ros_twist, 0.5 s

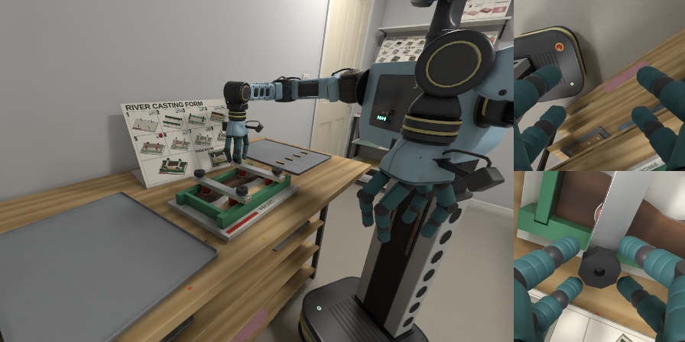R 469 -318 98, 0 0 -100, 63 78 0, 28, tips 19 -22 131, 19 22 131, -19 23 131, -19 -22 131. L 393 237 171, 0 0 -100, 98 -22 0, 56, tips 19 36 131, 19 -36 131, -19 -36 131, -19 36 131. Base. Camera 712 420 376, -37 -84 -39, -92 39 4

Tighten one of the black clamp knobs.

right_twist: {linear: {x: 0.000, y: 0.000, z: 0.001}, angular: {x: -0.01, y: -0.01, z: 1.94}}
right_gripper: {position: 0.018}
right_thumb: {thumb_x: 0.000, thumb_y: 0.008, thumb_z: 0.000}
right_index: {index_x: 0.000, index_y: -0.013, index_z: 0.001}
right_middle: {middle_x: 0.000, middle_y: -0.013, middle_z: 0.000}
right_ring: {ring_x: 0.000, ring_y: 0.011, ring_z: 0.000}
left_twist: {linear: {x: 0.000, y: 0.000, z: 0.000}, angular: {x: 0.00, y: 0.00, z: 0.00}}
left_gripper: {position: 0.056}
left_thumb: {thumb_x: 0.000, thumb_y: 0.000, thumb_z: 0.000}
left_index: {index_x: 0.000, index_y: 0.000, index_z: 0.000}
left_middle: {middle_x: 0.000, middle_y: 0.000, middle_z: 0.000}
left_ring: {ring_x: 0.000, ring_y: 0.000, ring_z: 0.000}
cmd_vel: {linear: {x: 0.000, y: 0.000}, angular: {z: 0.000}}
